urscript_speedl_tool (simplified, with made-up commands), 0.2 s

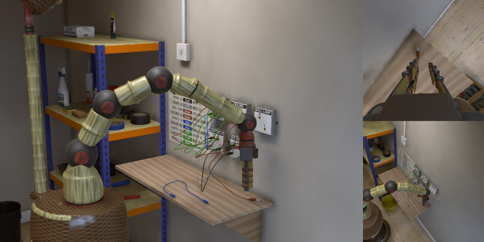R 281 773 1975, 3 100 -1, -22 0 -98, 29. Base. Camera 854, 0 24 97, 100 0 0

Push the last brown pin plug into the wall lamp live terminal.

speedl(in_tool([0.042, -0.071, 0.052, 0.00, 0.00, 0.00]), a=5)
rq_move(198)
set_base([0.000, 0.000, 0.00])
